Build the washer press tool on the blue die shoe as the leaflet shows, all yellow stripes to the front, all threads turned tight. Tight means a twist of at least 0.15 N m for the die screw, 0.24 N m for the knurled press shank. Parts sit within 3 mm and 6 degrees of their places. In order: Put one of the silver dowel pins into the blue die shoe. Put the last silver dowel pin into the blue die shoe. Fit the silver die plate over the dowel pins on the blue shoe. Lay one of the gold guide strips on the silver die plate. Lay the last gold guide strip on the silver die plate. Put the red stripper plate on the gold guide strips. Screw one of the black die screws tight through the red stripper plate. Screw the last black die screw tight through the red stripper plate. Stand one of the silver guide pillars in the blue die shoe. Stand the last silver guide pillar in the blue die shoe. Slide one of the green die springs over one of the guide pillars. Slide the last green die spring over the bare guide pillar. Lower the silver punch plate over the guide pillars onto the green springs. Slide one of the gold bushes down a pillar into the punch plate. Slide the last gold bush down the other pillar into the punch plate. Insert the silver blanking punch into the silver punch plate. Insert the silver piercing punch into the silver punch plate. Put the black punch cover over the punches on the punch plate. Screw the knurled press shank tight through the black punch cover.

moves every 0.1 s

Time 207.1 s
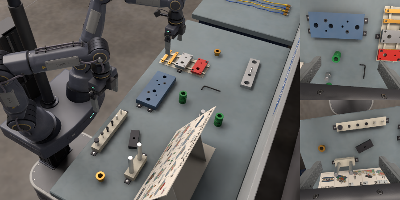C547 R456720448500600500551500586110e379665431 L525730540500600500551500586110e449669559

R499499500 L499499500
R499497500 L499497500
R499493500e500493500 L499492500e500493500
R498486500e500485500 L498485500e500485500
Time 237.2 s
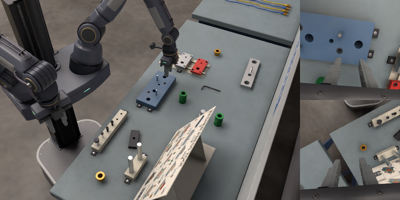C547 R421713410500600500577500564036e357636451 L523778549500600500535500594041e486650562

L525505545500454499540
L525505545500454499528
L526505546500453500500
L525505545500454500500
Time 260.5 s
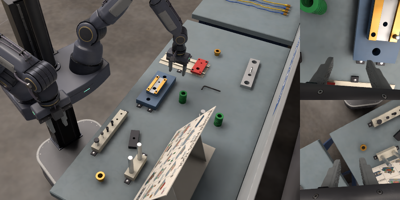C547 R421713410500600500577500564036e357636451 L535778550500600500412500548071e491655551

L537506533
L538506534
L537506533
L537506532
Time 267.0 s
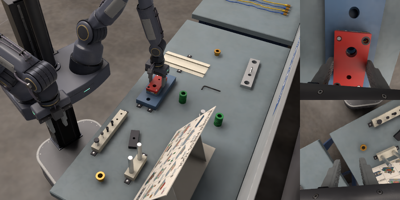C547 R421713410500600500577500564036e357635451 L506783533500600500412500548060e485649540

hold
L499501500500500500510
hold
hold
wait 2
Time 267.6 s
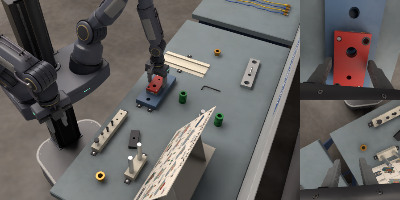C547 R421713410500600500577500564036e357635451 L506784533500600500412500548070e485650540

L499499501
L499492501
L499480501
L496475497500501500500
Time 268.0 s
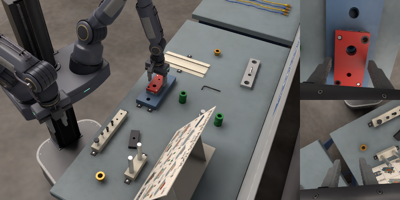C547 R421713410500600500577500564036e357635451 L506780533500600500412500548070e482647541

L491478490500503500500
L483486480500506500460
L474495468500509500460
L467500460500512500460
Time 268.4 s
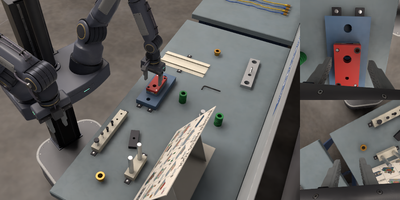C547 R421713410500600500577500564036e357635451 L499774525500600500417500555070e474642538

L464501458500513500500
L465501459500513500460e486500473
L465501459500513500500
L465501458499512500500
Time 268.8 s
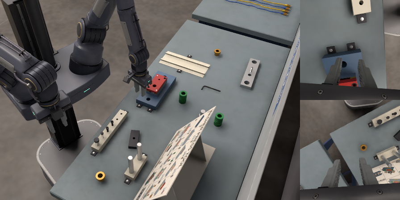C547 R421713410500600500577500564036e357636451 L484774506500600501429500571030e467642525

L465502458499512500500
L465502457499513500500
L465501458500513500500
L465501459500512500500
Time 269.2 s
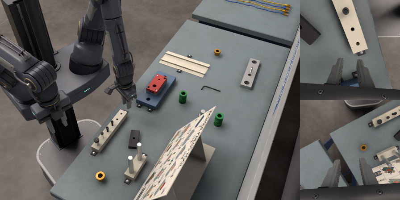C547 R421713410500600500577500564036e357636451 L469775487501600501444500583026e457643512

L464501458499513501500
L466501459499513501500
L469501463500512500500
L475501471500509500500e488508485
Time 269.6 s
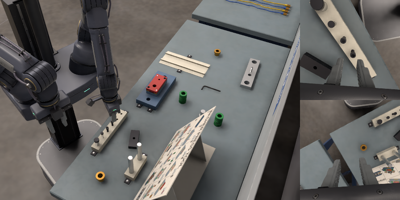C547 R420713410500600500577500564036e357636451 L455776471500600500459500591026e447646502

L483500480499506500500
L492500490499503500500
hold
hold
